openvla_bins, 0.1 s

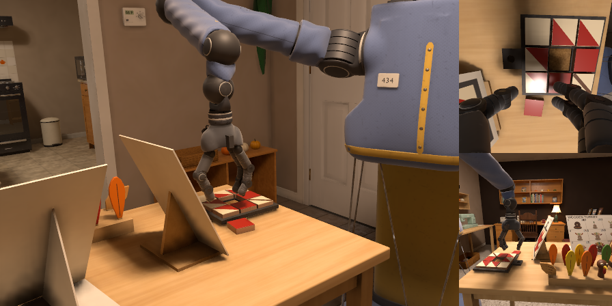R -12 97 1108, 6 97 25, 86 -17 48, 63, tips 0 -43 176, 15 42 178, -15 42 178. Camera 435, -4 -97 -23

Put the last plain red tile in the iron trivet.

135 133 117 128 129 128 106 128 128 128 128 128 128 128 128 128
